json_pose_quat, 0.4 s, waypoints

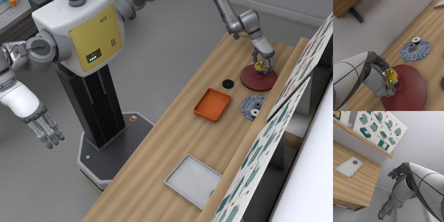R 443 -409 496, 0 0 -100, 100 0 0, 104, tips 9 -10 133, 25 112 135, 7 113 135, -11 113 131. L 577 541 81, 6 -1 -100, -99 14 -6, 47, tips 13 -19 134, 25 -82 135, 7 -82 135, -11 -47 60. Base. Camera 1070 -522 1187, -46 41 -78, 73 68 -7
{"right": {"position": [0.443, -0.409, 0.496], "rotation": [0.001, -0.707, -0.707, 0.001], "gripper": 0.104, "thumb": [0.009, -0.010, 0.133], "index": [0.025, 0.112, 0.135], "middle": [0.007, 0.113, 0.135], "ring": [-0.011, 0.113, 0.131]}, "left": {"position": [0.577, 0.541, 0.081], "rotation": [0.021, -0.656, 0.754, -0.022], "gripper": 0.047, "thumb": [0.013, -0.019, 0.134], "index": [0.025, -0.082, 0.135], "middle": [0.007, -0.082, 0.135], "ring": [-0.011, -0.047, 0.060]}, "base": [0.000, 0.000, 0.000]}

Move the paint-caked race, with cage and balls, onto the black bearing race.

{"right": {"position": [0.444, -0.409, 0.496], "rotation": [0.001, -0.707, -0.707, 0.000]}, "left": {"position": [0.577, 0.542, 0.119], "rotation": [0.020, -0.656, 0.754, -0.022], "gripper": 0.032, "thumb": [0.014, -0.038, 0.131], "index": [0.025, -0.073, 0.134], "middle": [0.007, -0.072, 0.133], "ring": [-0.011, -0.046, 0.061]}}
